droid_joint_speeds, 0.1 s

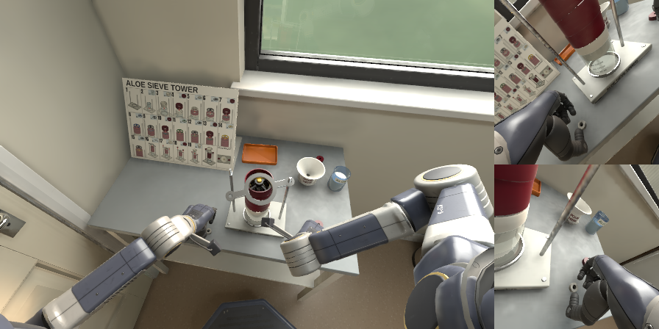R joints 41 64 -139 115 19 -95 147, 322 -196 8, 0 1 -100, 71 -71 -1, 15, tips 17 26 106, 17 69 108, 6 43 74, -10 40 66, -22 39 60. L joints 78 35 -123 111 11 -57 31, 383 92 20, 0 0 -100, -90 43 0, 16, tips 17 -25 106, 17 -69 108, 6 -44 74, -10 -40 66, -22 -39 60. Torso joints 608. Base. Head -5 52. Camera 108 -7 683, 62 -6 -78, -9 -100 0

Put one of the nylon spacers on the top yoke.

[0.05, -0.07, 0.01, -0.05, -0.07, 0.01, -0.07, 0.84, 0.000, 0.000, 0.000, 0.000, 0.000, 0.000, 0.000, 0.000, 0.000, 0.000, 0.000, 0.000, 0.000, 0.000, 0.000, -0.01, 0.01, 0.03, 0.03, 0.02, -0.04, -0.01, 0.84, 0.000, 0.000, 0.000, 0.000, 0.000, 0.000, 0.000, 0.000, 0.000, 0.000, 0.000, 0.000, 0.000, 0.000, 0.000, -0.013, 0.000, 0.000, 0.00, 0.00, 0.00]
